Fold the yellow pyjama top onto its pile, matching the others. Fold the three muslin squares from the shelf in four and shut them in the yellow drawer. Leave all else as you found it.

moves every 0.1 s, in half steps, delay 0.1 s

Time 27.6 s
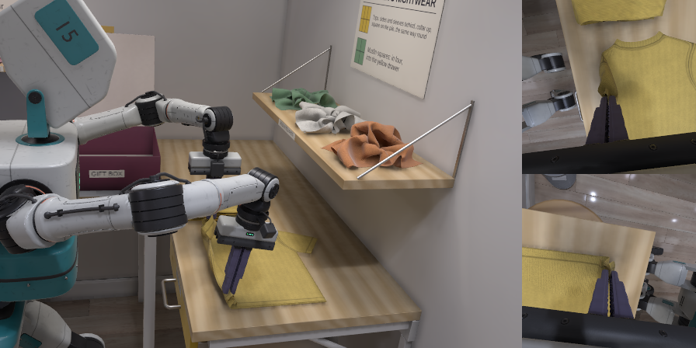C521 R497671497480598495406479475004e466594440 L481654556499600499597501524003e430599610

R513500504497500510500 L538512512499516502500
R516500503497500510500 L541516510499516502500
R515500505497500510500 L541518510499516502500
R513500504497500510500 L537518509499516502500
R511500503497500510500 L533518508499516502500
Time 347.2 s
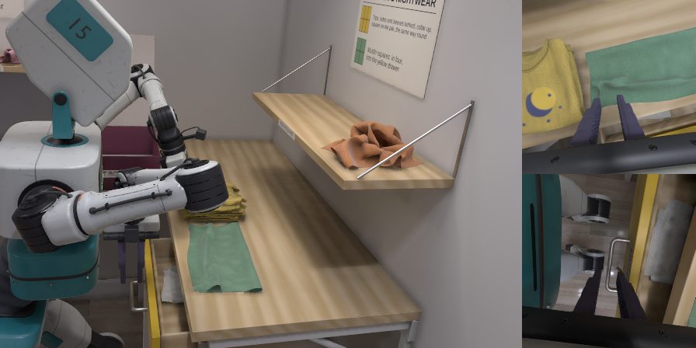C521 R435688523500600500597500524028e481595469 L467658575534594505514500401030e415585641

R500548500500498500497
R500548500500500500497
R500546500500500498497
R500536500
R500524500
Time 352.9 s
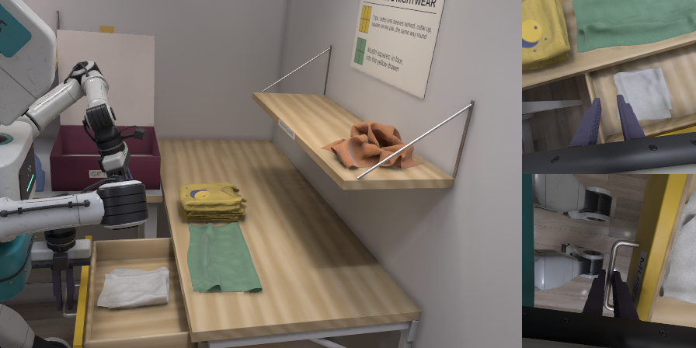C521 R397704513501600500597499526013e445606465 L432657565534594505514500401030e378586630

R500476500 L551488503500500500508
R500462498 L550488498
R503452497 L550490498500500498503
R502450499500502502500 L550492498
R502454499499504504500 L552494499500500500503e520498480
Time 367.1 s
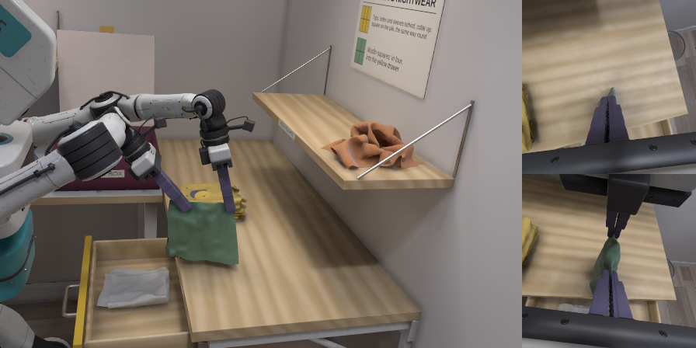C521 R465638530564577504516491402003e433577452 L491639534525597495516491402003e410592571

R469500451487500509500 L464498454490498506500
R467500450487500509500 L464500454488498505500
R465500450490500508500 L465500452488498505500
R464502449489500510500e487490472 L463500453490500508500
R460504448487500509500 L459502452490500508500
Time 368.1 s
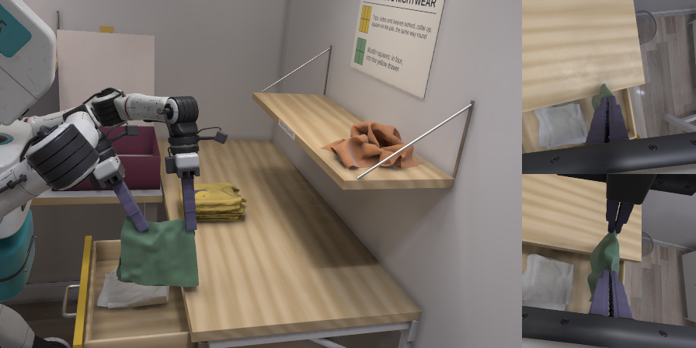C521 R446640503552585489520475405003e429575438 L471641508514596478521475405003e410592576

R474516456489500510500 L476516459488500507500
R484522459492500506500 L485520461490500506500
R492528461493500504500e497508479 L491526463493500504500
R495534464493502504500 L494534466495500505500
R496538468493500502500 L496540468495500505500
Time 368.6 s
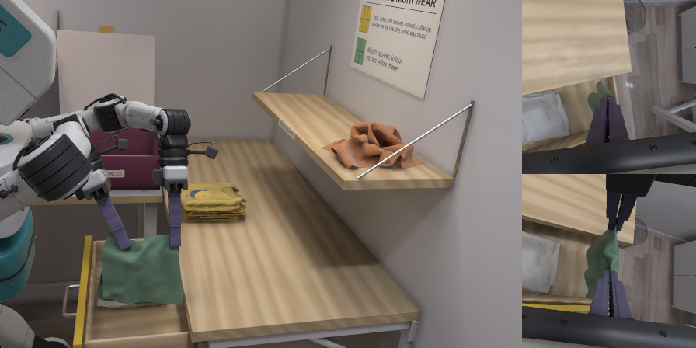C521 R440646490546587481523468408003e428578430 L465647496508595468523467408003e412597574

R499542471493500502500 L499544473493500504500e506520491
R501544473495500503500 L502542476e504520493
R502544478 L504542478496500501500e506526491
R504544478498500500500 L505544481e507526487
R504544483 L504544483
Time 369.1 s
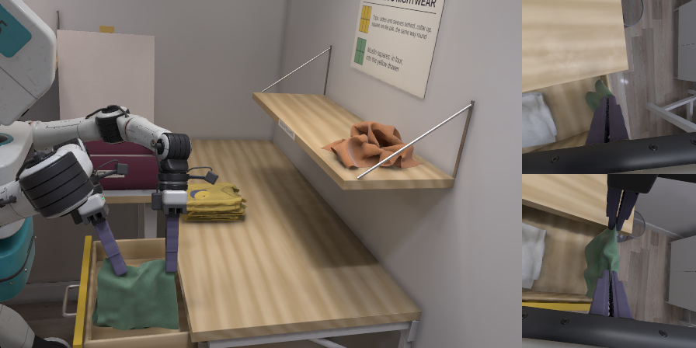C521 R440658482545587477523464409003e431584427 L465659489506593464524464410003e414603571

R504544485498500500500 L504544485498500500500
R503544488 L503544488
R500542494 L501542494
R499540504501500502500 L500540502502500499500
R498540514505500503500 L497540514506500500500
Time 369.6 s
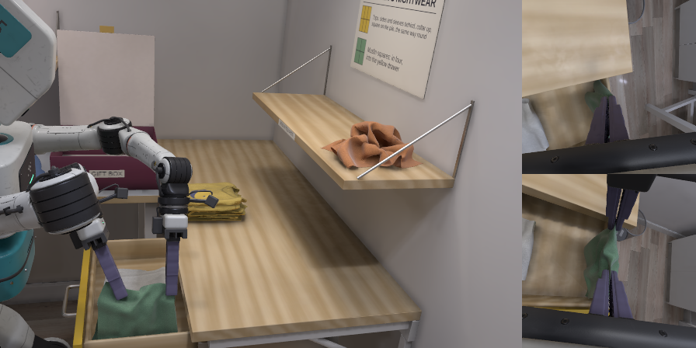C521 R441669479545586476523463410003e434589427 L465670486506593463524463410003e415609569

R494540523508500502500 L496540524508500502500
R491538529510500501500e515512520 L494538530510498502500
R490538532512500503500 L492538533512500503500
R492540533513500505500 L491540535512500503500
R491542535514500503500 L492542537514500503500
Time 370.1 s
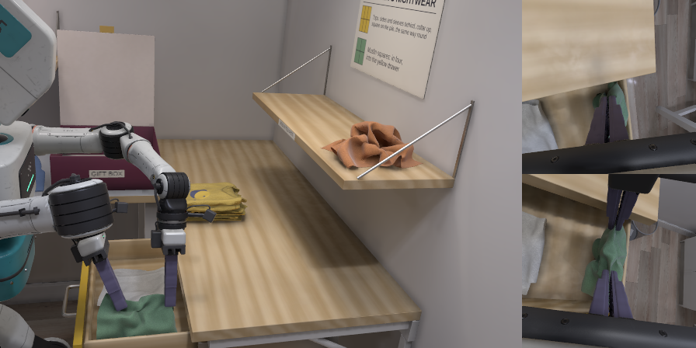C521 R439681486543589484523472407003e439596433 L464681493504596472524472407003e415612572

R490542539514500503500 L490542539514500503500
R490540539514498503500 L490540539514500503500
R491538537515498504500 L492538539514500503500
R491534535515500504500 L491534535514500503500
R492528533514500503500 L492528531514500503500
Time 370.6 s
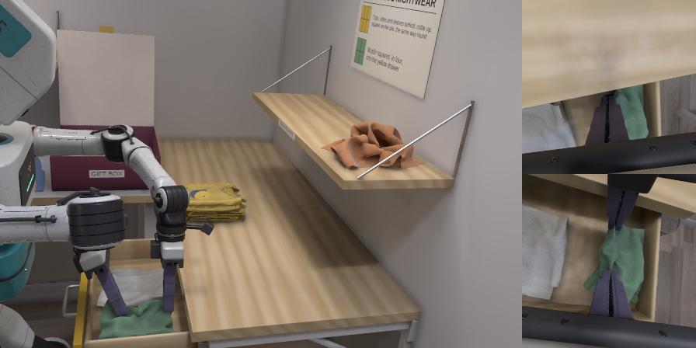C521 R436692496540592496525485404003e442604438 L461693503501599484525484404003e415615573

R493524529512500503500 L493522527512500503500
R494520523510500502500 L494520523512500503500
R495518519510500502500 L495518521510500502500
R493516519510500502500 L495516519510500502500
R496512517510500502500 L495512519510500502500
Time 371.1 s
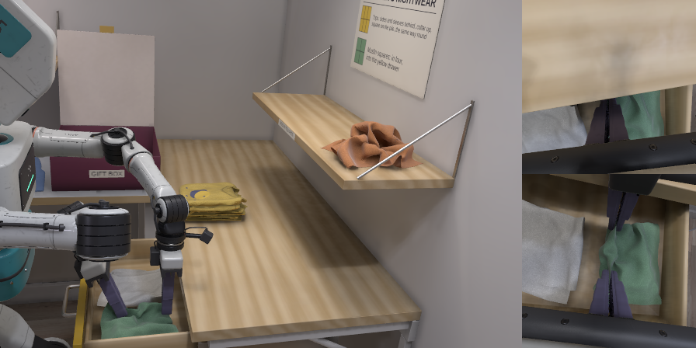C521 R435697503538593504525494403003e444608439 L459698509499600493525494403003e416616572

R496508515510500502500 L496508515508500502500
R498506510 L498504508506500501500
hold
hold
hold
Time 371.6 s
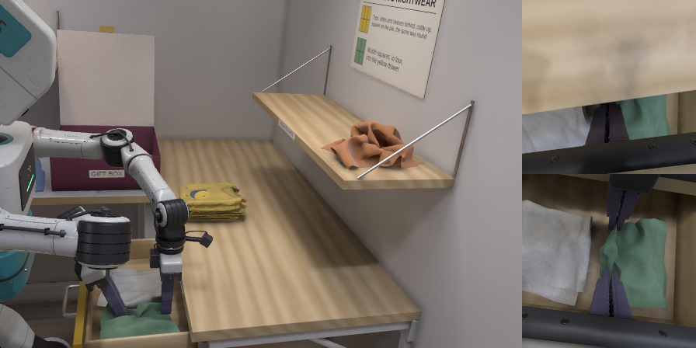C521 R434700506536593509525500403003e444611438 L459700513497600499525500403003e415617571

R497496505500498500500 L500498506
R496494509 L499498512
R497496514 L498498514498498500500
R497498514 L499498512
R495500513 L498498514
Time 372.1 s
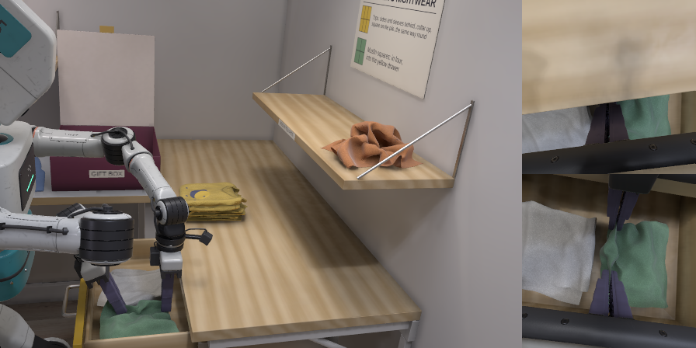C521 R433699508536593509525500403003e444610441 L458700515497600499526499403003e415616573

R497500512 L499500512
R497502512 L499502512
R497504512 L497502512
R498502508 L498502508
hold
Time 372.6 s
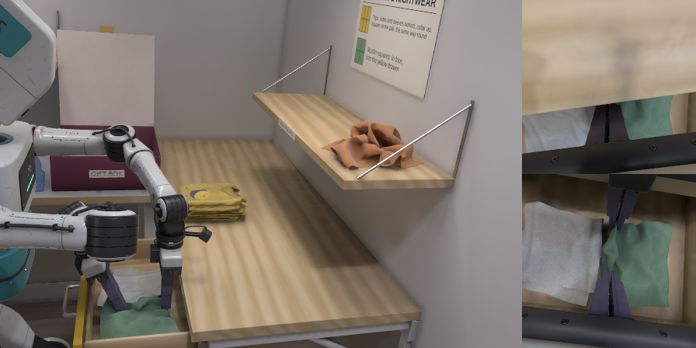C521 R432699511536593509525500403003e445611445 L457700518497600499526499403003e415616578

hold
hold
R497492503500500500510 L500490502500500500505
R497486505500500500515 L499484506500500500515
R498488510 L498486510
R497492512500500500525 L497492514500500500525
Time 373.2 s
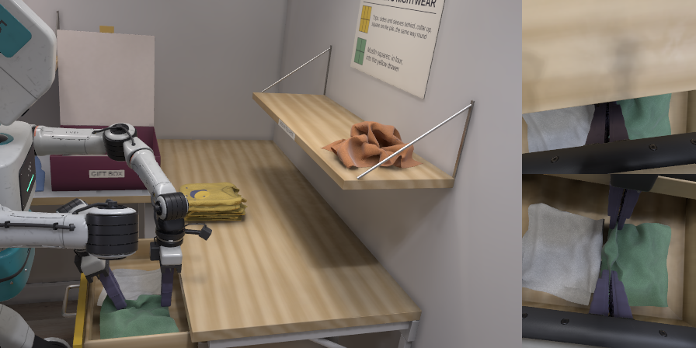C521 R432697512536593509525500403003e445610446 L457698519497600498526499403003e415614579

R498496514e503490513 L497496514e499486510
R497498512 L497498512e500492506
Le499496506
R500498502 L500500502
R499492504 L500492502
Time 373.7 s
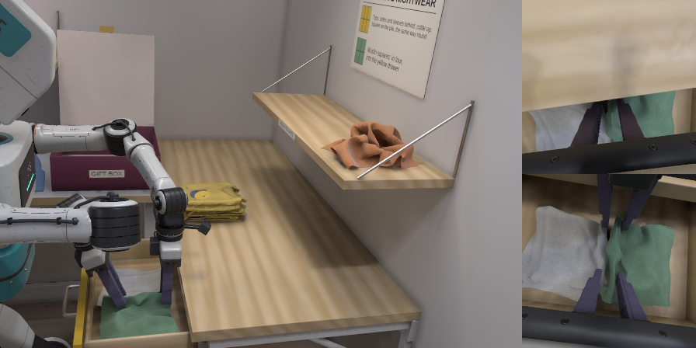C521 R431696515536593509525500403028e446609449 L457697522497600498526499403028e415612581

R498486508 L497486505
R496478509 L496478509
R494470509 L497470512
R494458509 L495458511
R494450509 L493450511
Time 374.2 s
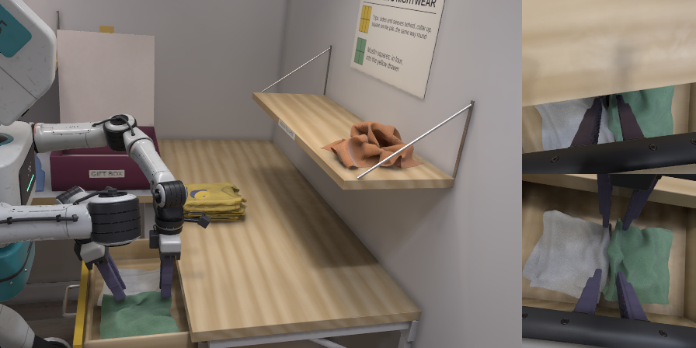C521 R430692517536593509525500403028e445606451 L456692523497600498526499403028e414609584

R494446507 L493444511
R495448505500498500500 L492442514
R498458501497492503500 L490446522503500497500
R499468496494486507500 L488452532504500491500
R500474492494484507500 L485456544503502486500
